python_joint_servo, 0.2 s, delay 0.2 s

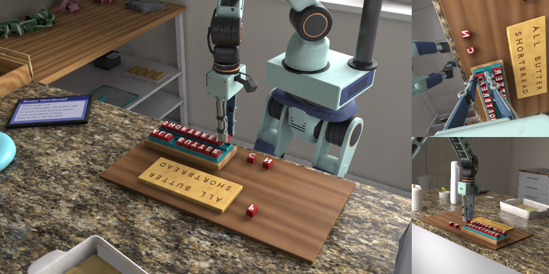R joints 40 29 54 119 -33 48 -69, 438 31 90, 0 0 -100, 98 22 0, 23. Torso joints 416. Base. Camera 1244 753 785, -59 -59 -55, -70 72 -2
arm.servo_j([0.703, 0.513, 0.942, 2.079, -0.573, 0.831, -1.207])
arm.gripper.move(0.023)
torso.move(0.416)
base.move(0.000, 0.000, 0.000)

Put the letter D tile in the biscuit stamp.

arm.servo_j([0.676, 0.538, 0.910, 2.088, -0.605, 0.801, -1.182])
arm.gripper.move(0.017)
